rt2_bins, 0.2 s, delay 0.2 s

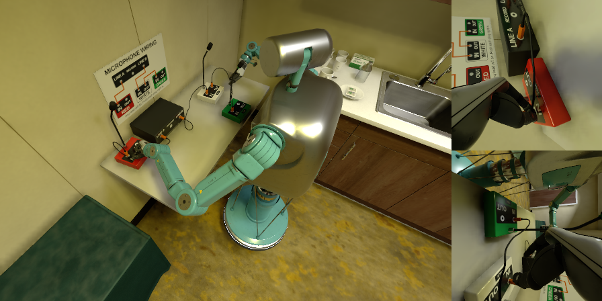R 479 -401 132, 56 32 -77, -41 91 8, 23, tips 15 20 124, 15 73 126, 6 44 74. L 633 310 67, 58 50 -64, -65 76 0, 0, tips 16 -38 125, 18 -52 126, 7 -45 63. Base. Camera -10 675 960, 25 -55 -80, -88 -47 6

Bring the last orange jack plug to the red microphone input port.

0 128 128 128 128 128 128 193 128 128 128 128 128 128 128 128 128 129 129 130 128 128 128 255 128 128 128 128 128 128 128 128 128 128 128 128
